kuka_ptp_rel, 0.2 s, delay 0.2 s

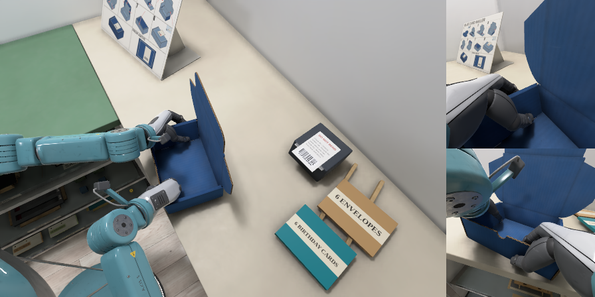R joints 33 19 -62 112 -9 -78 104, 466 -1 18, 24 49 -84, 90 -43 1, 0, tips 17 36 124, 21 48 123, 3 47 120. L joints 43 12 -52 84 -13 -69 114, 628 74 25, 49 -39 -78, -68 -73 -7, 22, tips 17 -24 124, 21 -61 124, 4 -60 124. Torso joints 285. Base. Camera 371 -274 644, 40 31 -86, 64 -76 2

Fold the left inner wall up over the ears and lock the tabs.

R: GRIP(0.6)
L: PTP_REL {A1 0.36, A2 0.32, A3 -0.10, A4 -0.33, A5 0.47, A6 0.30, A7 -0.92}
L: GRIP(0.0)
L: SET_thumb({thumb_x 0.1, thumb_y -3.8, thumb_z -1.5})
L: SET_middle({middle_x 0.0, middle_y 1.6, middle_z -0.9})
